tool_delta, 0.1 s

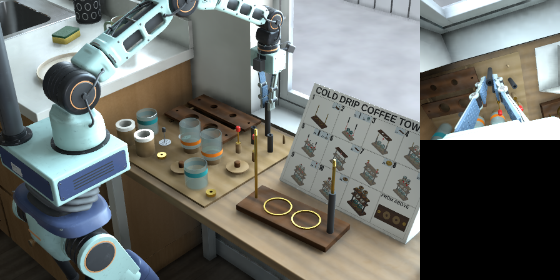R 137 1011 1847, -1 100 0, 69 1 -72, 17. Base. Camera 1881, -2 53 85, 100 4 0

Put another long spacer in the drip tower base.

R500500490500500500491
